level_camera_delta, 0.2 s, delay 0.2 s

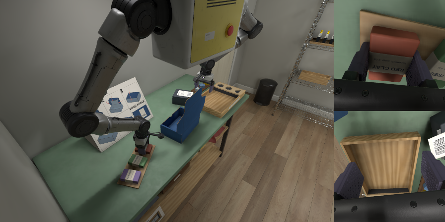R 237 570 1017, 0 100 0, -82 0 58, 94. L -139 745 653, 0 100 0, -21 0 -98, 56. Base. Camera 768, -1 60 80, 100 1 0

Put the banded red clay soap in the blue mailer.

R500500500 L534428531500506500497 B500500500
